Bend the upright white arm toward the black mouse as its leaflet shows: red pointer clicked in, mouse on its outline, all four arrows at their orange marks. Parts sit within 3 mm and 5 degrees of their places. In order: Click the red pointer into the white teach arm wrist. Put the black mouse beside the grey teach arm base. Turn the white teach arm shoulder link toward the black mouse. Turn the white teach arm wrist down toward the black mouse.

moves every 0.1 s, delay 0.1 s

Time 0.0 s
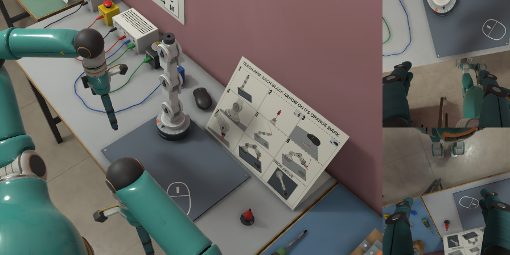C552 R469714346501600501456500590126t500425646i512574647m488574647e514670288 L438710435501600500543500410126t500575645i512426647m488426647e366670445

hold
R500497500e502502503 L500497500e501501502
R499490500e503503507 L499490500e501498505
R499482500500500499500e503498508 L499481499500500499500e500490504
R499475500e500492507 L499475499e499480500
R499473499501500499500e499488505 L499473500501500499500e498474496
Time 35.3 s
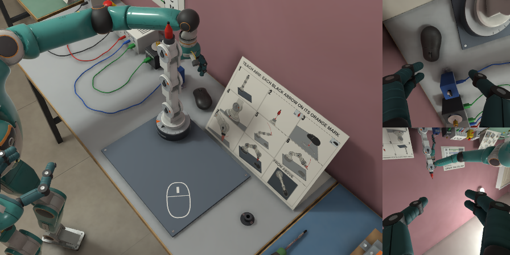C552 R415670362532498595405494532072t500455645i512544646m488544647e340715281 L499746504499600499405499468088t500553646i512448647m488448647e425699520

L530521493501503499500
L520522494
L511519496500501499500
L505515499500501499500
L502509500
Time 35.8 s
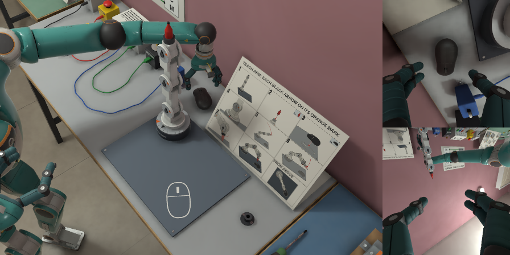C552 R415670362532498595405494532072t500455645i512544646m488544647e340715281 L511756501499600499404499472088t500553646i512448647m488448647e436699501

L500505500
hold
hold
hold
L500504499
L500509498
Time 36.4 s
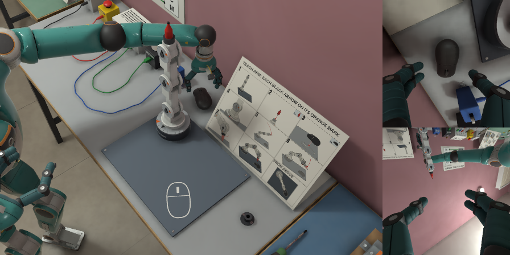C552 R415670362532498595405494532072t500455645i512544646m488544647e340715281 L511758501500600500404500472088t500553646i512448647m488448647e436700500

L501512498501499500500
L501511498
L500506499
hold
L500500500
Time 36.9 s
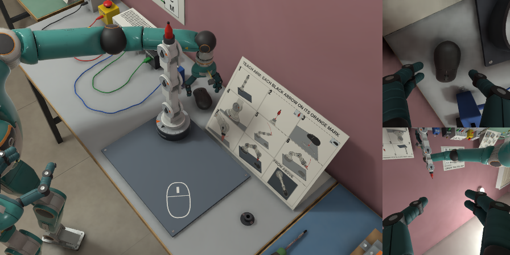C552 R415670362532498595405494532072t500455645i512544646m488544647e340715281 L511763500500600501404500472088t500553646i512448647m488448647e437702499

hold
hold
L500506500t500493500i500508500m500508500
L500512501499500500500i500510500m500510500
L500518501i500505500m500505500
L500518500t500499500i500504500m500504500
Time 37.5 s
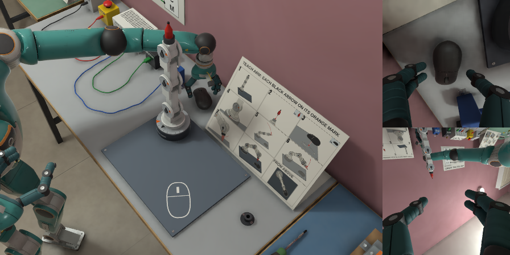C552 R415670362532498595405494532072t500455645i512544646m488544647e340715281 L511766500500600500404500471075t500547646i512455647m488455647e437703498

L500514500
L500509500t500499500
L500504500t500497500
Lt500496500i500501500m500501500
Lt500498500i500503500m500503500
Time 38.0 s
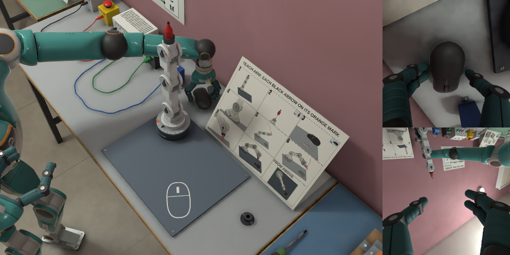C552 R415670362532498595405494532072t500455645i512544646m488544647e340715281 L511772500500600500404500472071t500545646i512458647m488458647e437706496

Lt500492499i500508499m500508499
Lt500498500i500501500m500501500
Lt500498500i500502500m500502500
Lt500495500i500505500m500505500
Lt500495500i500505500m500505500
Lt500495500i500505500m500505500
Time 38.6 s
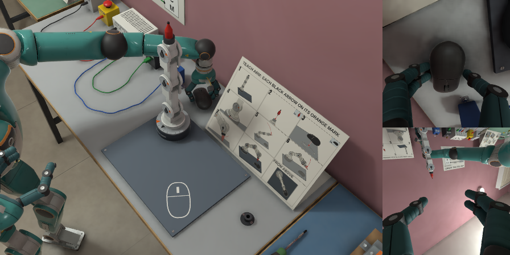C552 R415670362532498595405494532072t500455645i512544646m488544647e340715281 L511772500500600500404500471060t500540645i512463646m488463646e437706496

Lt500497500i500502500m500501500
Lt500492499i500506499m500504499
Lt500487498i500510499m500508499
Lt500487497i500511498m500509498
Lt500486497i500513498m500510498
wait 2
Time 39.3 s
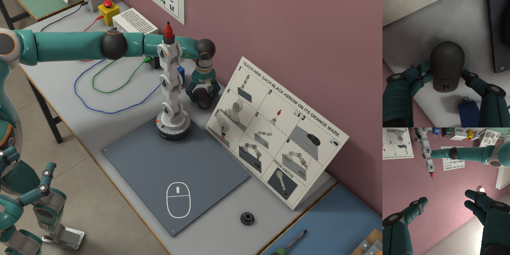C552 R415670362532498595405494532072t500455645i512544646m488544647e340715281 L511772500500600500404500471053t500536645i512464647m488467646e437706496

L500498500
L500494500
L499486501
L497478501
L494469502
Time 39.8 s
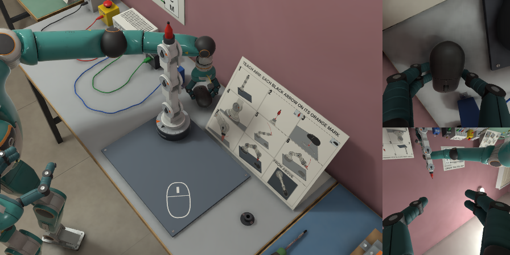C552 R415670362532498595405494532072t500455645i512544646m488544647e340715281 L511767500500600500404500472053t500536645i512464647m488467646e437705497

L489465504
L481466507500501500500e483495533
L472473510
L462482512499501500500
L455491510499502501500
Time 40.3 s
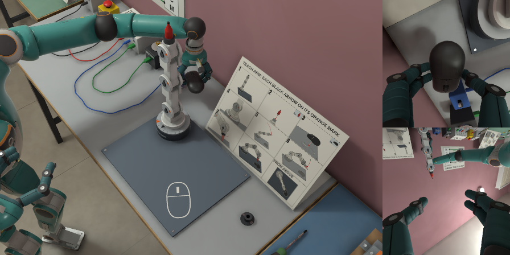C552 R415670362532498595405494532072t500455645i512544646m488544647e340715281 L501751504501600500404501473053t500536645i512464647m488467646e429701514

L449497506499502501500
L447501501499502501500
L446502494
L447502487499501501500e464481527
L450502480499502501500
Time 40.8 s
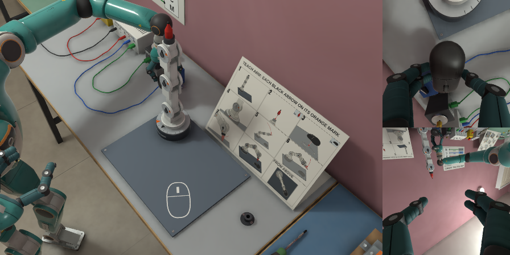C552 R415670362532498595405494532072t500455645i512544646m488544647e340715281 L474750505501600501403501476053t500536645i512464647m488467646e408695536

L453502473499502501500
L459501467499501501500
L464501462499501501500
L470501456499502501500
L476501452
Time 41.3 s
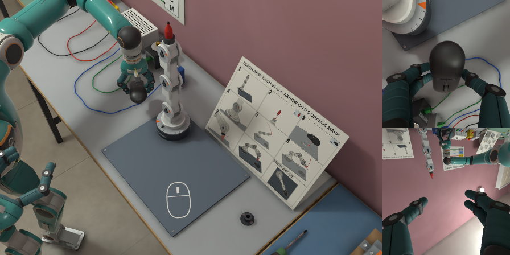C552 R415670362532498595405494532072t500455645i512544646m488544647e340715281 L451751488500600501402501479053t500536645i512464647m488467646e399687542

L483501449499502500500
L489501448499502500500
L497502447499502500500
L504502447499502501500e538527460
L511501448e538514457
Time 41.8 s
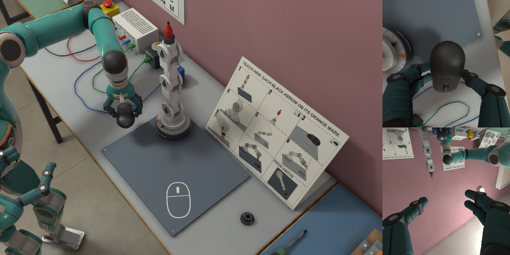C552 R415670363532498595405494532072t500455645i512544646m488544647e340715281 L444752461500600500401500483053t500536645i512464647m488467646e413703531

L518501449500502500500e537503456
L524502451e533501455
L528501453499502499500e529496456
L532501456499502499500e525496456
L535502458
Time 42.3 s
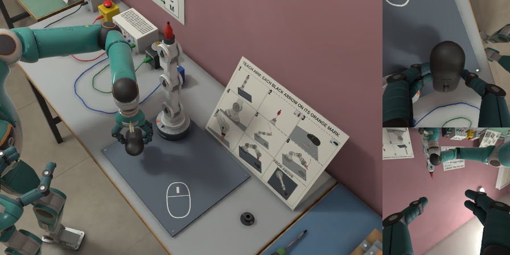C552 R415670362532498595405494532072t500455645i512544646m488544647e340715281 L456753434500600500401500486053t500536645i512464647m488467646e432706507

L537501459500502500500
L538501459500502499500
L537501459499502499500
L537501460499502499500
L536502462
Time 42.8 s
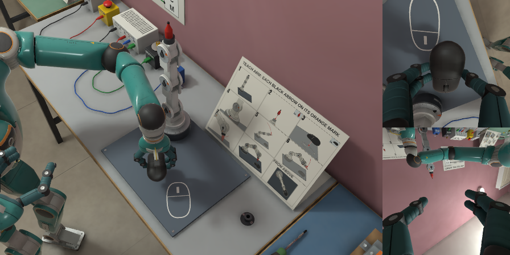C552 R415670362532498595405494532072t500455645i512544646m488544647e340715281 L475753412499600500401499489053t500536645i512464647m488467646e441705480

L534505465500502499500
L528509471
L522513477
L514516486499501498500
L508516493
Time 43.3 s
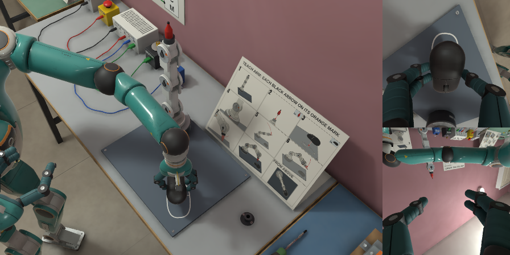C552 R415670362532498595405494532072t500455645i512544646m488544647e340715281 L490758395499600500400499491053t500536645i512464647m488467646e441701453

L504513498
L501508500
L500504500500500500500
hold
L500500500
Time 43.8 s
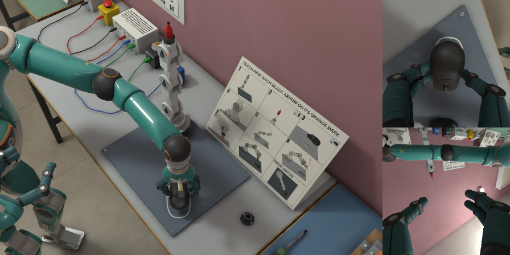C552 R415670362532498595405494532072t500455645i512544646m488544647e340715281 L491763394500600500400500492053t500536645i512464647m488467646e439703449

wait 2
L499503500
L499507500500500501500
L499511500
L499513500500500501500
L499512500
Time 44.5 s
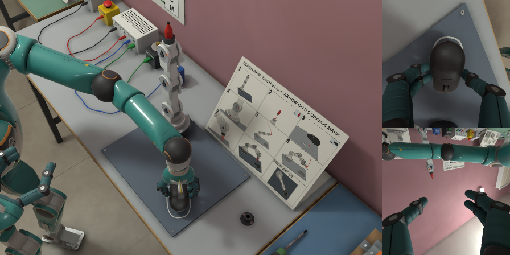C552 R415670362532498595405494532072t500455645i512544646m488544647e340715281 L491765394499600500400499492053t500536645i512464647m488467646e439704448

L499509500
L500506500
L500504500
hold
hold
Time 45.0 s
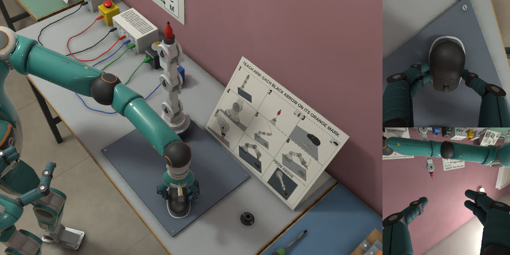C552 R414670362532498595405494532072t500455645i512544646m488544647e340715281 L490770394499600500400499492053t500536645i512464646m488467646e438706447

L500500500
hold
hold
hold
L500500500
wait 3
Lt500491499i500509499m500507500
Lt500497500i500503500m500502500
Lt500501500i500499500m500499500
Lt500502500i500498500m500498500
Lt500503500i500497500m500497500
Lt500504500i500496500m500495500
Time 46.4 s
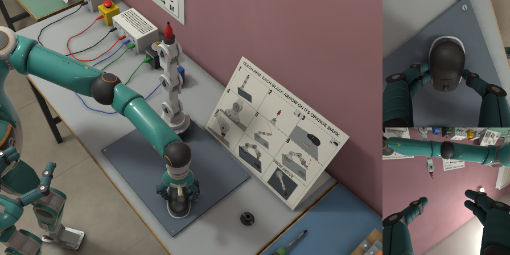C552 R415670362532498595405494532072t500455645i512544646m488544647e340715281 L490769394499600500400499492057t500538645i512462647m488465646e438706447

Lt500507500i500493500m500492500
Li500495500m500493500
hold
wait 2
L500499500m500499500
L500497500
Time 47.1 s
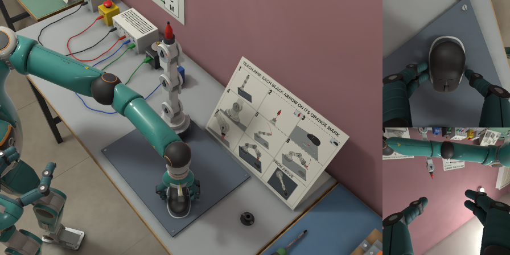C552 R415670362532498595405494532072t500455645i512544646m488544647e340715281 L490770394499600500400498492071t500545645i512456647m488457646e438706447

L500490500
L499483501
L496476503
L490472506
L482470510
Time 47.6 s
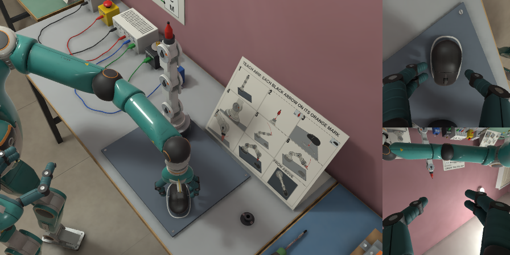C552 R415670362532498595405494532072t500455645i512544646m488544647e340715281 L490763395499600500400499492072t500545645i512456647m488456646e440703450

L475471514
L468474518
L462476521
L458477523
L458477523e499486538
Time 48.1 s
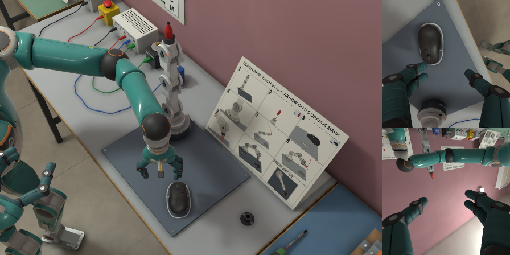C552 R415670362532498595405494532072t500455645i512544646m488544647e340715281 L475748403500600499400500492072t500545645i512456647m488456646e443701470

L458478523e499475536
L460477525e497477534
L464478528e494482533
L469477532e491476536
L474476537e487475538
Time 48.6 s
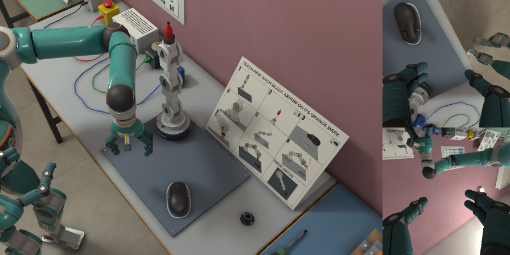C552 R415670362532497595405494532072t500455645i512544646m488544647e340715281 L454736417500600500400500492072t500545645i512456647m488456646e441691489

L479477540e484480540
L484477542
L487480541
L490482535
L492487527
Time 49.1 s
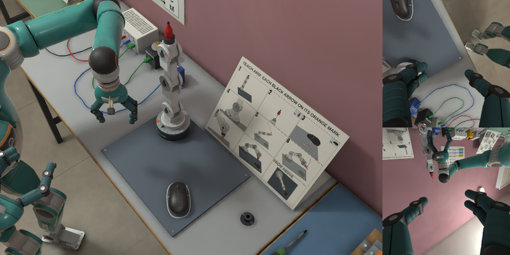C552 R415670362532498595405494532072t500455645i512544646m488544647e340715281 L443723438500600500400500492072t500545645i512456647m488456646e432680511

L495491518
L498494510
L499497504500500501500
hold
hold
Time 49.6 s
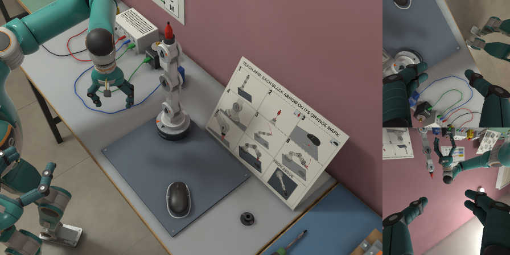C552 R415670362532498595405494532072t500455645i512544646m488544647e340715281 L441719447499600500400499493072t500545645i512456647m488456646e426676519

hold
B497502506
B491506520
B483510538
B476514552
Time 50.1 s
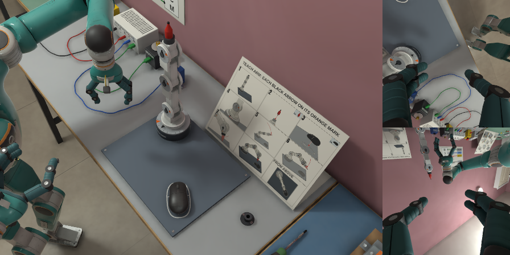C552 R415670367528497596404494528072t500455645i512544646m488544647e342715283 L438719453499600500401499489072t500545645i512456647m488456646e423676522

B472517560
L499500501 B471517561
B475514553
B481510540
B491506521
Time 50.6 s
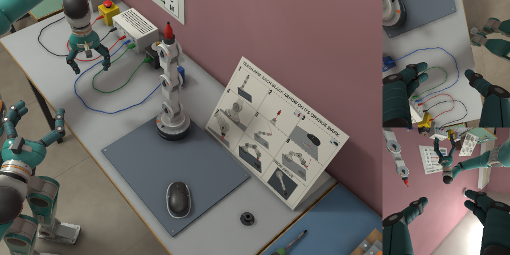C552 R411670399508498600400494508072t500455645i512544646m488544647e359715300 L416719487499600499405499468072t500545645i512456647m488456646e387676551

hold
hold
hold
hold
hold
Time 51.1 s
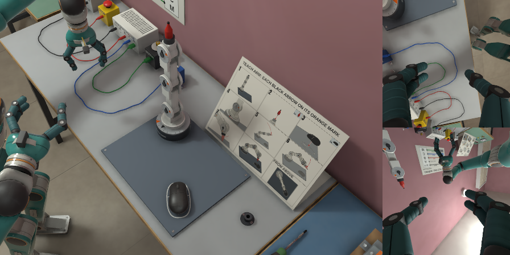C552 R412670401506498600400494506072t500455645i512544646m488544647e361715303 L415719490499600499406499466072t500545645i512456647m488456646e381676555

hold
hold
hold
hold
R502503503500501500500t500501500i500499500m500499500
R505507506501502500500
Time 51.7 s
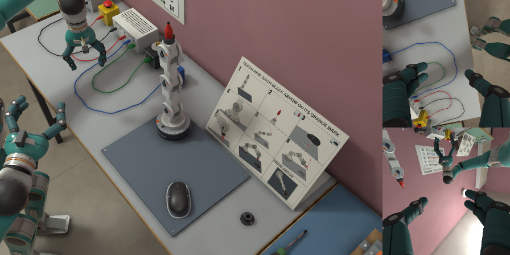C552 R411670401506498600400494506072t500455645i512544646m488544647e361715303 L414719490499600499406499466072t500545645i512456647m488456646e381676555

R510513510501504499500
R514518514501507498500
R519525519502510498500
R523530523503511498500e503511507
R526533526503512498500
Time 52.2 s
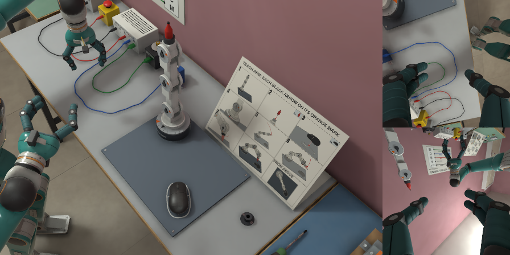C552 R418678407516495599401496516070t500456645i512543647m488543647e362719306 L414719490499600499406499466072t500545645i512456647m488456646e381676555

R527534526502512498500
R527535526502513498500
R527534525502513498500
R525530522502511498500
R521526519502510498500e516489506
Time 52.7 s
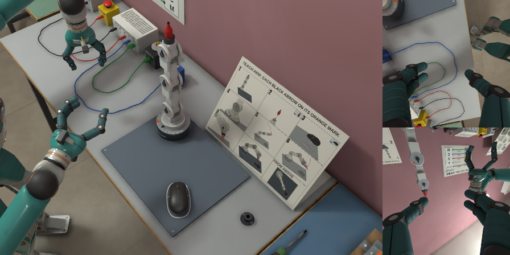C552 R433696421537489592407499537070t500456645i512543647m488543647e367725312 L414719490499600499406499466072t500545645i512456647m488456646e381676555

R519524518502509498500e523469501
R522527519502510498500
R527533520502512498500
R529536522501513498500
R528536525502512498500
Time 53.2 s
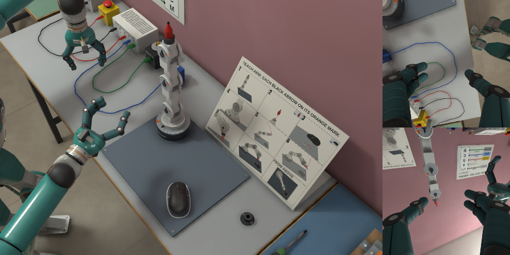C552 R446710432552483583415500553070t500456645i512543647m488543647e380717317 L414719490499600499406499466072t500545645i512456647m488456646e381676555

R528535527502512498500
R528534527502513498500
R528527527502512499500
R528521526502510499500
R525512523502508499500
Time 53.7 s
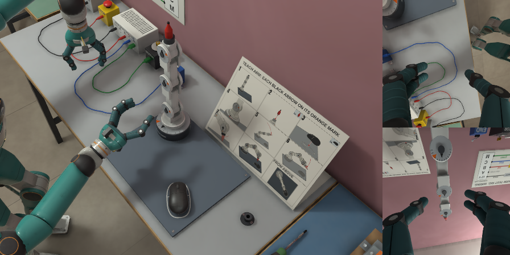C552 R462727446568477569429501570070t500456645i512543647m488543647e388730339 L414719490499600499406499466072t500545645i512456647m488456646e381676555

R521507519502506499500
R515502513501504500500
R510499508500502500500
R505498504500501500500
R502500502
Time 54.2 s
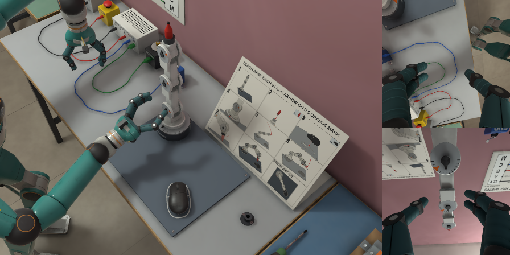C552 R472731454574474562436500577070t500456645i512543647m488543647e391734354 L414719490499600499406499466072t500545645i512456647m488456646e381676555

hold
hold
R504498503t500503500i500497500m500497500
R508497508t500505500i500495500m500495500
R514494514t500505500i500495500m500495500
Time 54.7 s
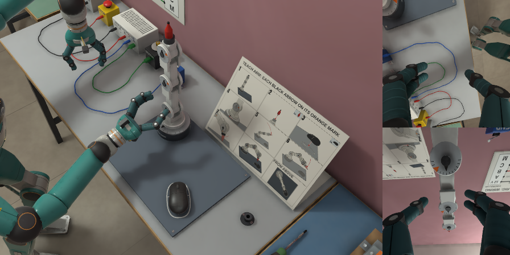C552 R473730455574474562436500577069t500456645i512543647m488542647e392734355 L414719490499600499406499466072t500545645i512456647m488456646e381676555

R518493517t500505500i500495500m500495500
R518493518t500505500i500495500m500495500
R516494516t500505500i500495500m500495500
R512495511t500505500i500495500m500495500
R508498506t500505500i500495500m500495500
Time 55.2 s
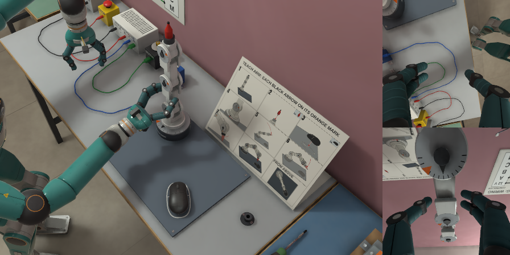C552 R481727464574474562436500577054t500464645i512535647m488535647e396730367 L414719490499600499406499466072t500545645i512456647m488456646e381676555

Rt500505500i500495500m500495500
R501500501t500505500i500495500m500495500
Rt500505500i500495500m500495500
Rt500505500i500495500m500495500
Rt500505500i500495500m500495500
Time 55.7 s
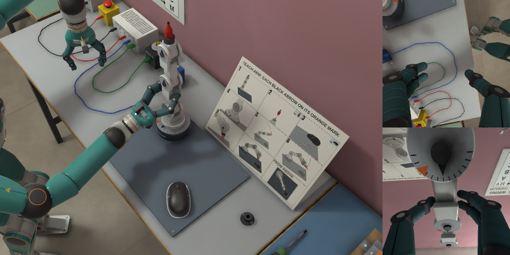C552 R484726465574474562436500577040t500471645i512528647m488528647e397729369 L414719490499600499406499466072t500545645i512456647m488456646e381676555

Rt500505500i500495500m500495500
Rt500499500i500495500m500495500
Rt500506498i500496499m500496499
Rt500517494i500489496m500489496
Rt500526489i500482493m500482493
R500500500501501500500t500527489i500481493m500480493
R499500500501504500500t500527489i500480493m500480493
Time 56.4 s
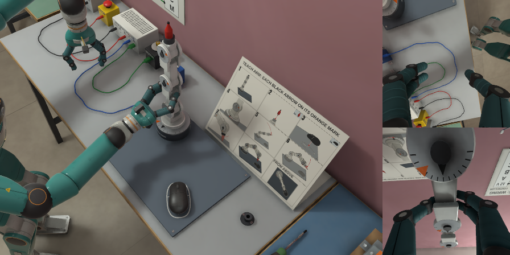C552 R484726465575474561436500577030t500476645i512523646m488523646e397729369 L414719490499600499406499466072t500545645i512456647m488456646e381676555

R499500500500507500500
R498500501500511500500
R498500502500516500500
R498500502500518500500
R499500501500519500500e494506525
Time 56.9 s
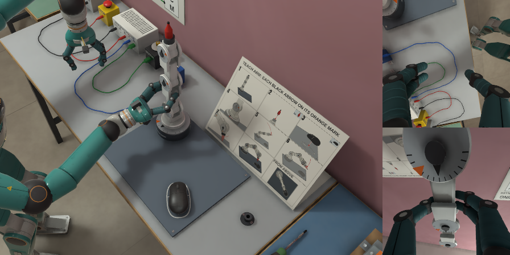C552 R483726466584474547451499587030t500475646i512522645m488521646e394733374 L414719490499600499406499466072t500545645i512456647m488456646e381676555

R499500501499519500500t500528488i500482495m500483495
R499500502499520500500
R499500502500520500500
R499500502500519500500
R499500500502517500500
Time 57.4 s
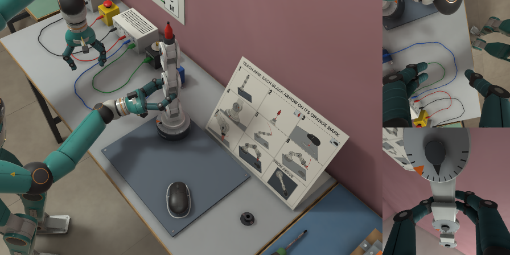C552 R483726466595474517482499598030t500475646i512522646m488521646e391735390 L414719490499600499406499466072t500545645i512456647m488456646e381676555

R499500498505514500500
R499500493510509501500
R499501488514504501500
R500501484517502500500i500481494m500479493
R501501481519502500500i500479492m500475491
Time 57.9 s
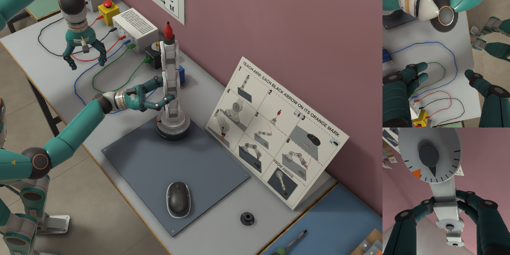C552 R483727465597475500496485599031t500478645i512525647m488527647e388734401 L414719490499600499406499466072t500545645i512456647m488456646e381676555

R501502480520502501500
R500504480521502501500
R500505481520502501500e499504496
R499506482520501501500t500523489i500477492m500472490
R499508483520501501500
